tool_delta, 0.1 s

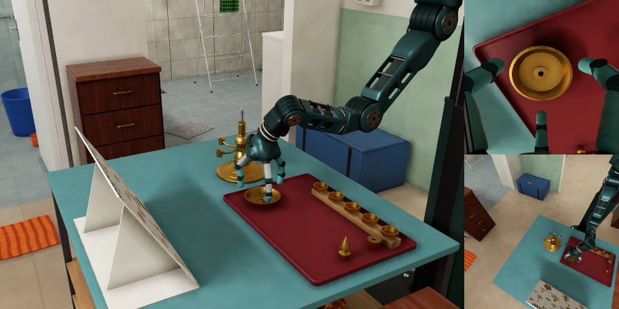R 81 620 1187, 1 100 -1, 93 -1 -36, 113, tips 0 -65 152, 56 32 153, -56 32 152. Base. Camera 677, 0 40 92, 100 1 0

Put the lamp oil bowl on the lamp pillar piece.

R500499511501501500500t500500500i500500500m500500500
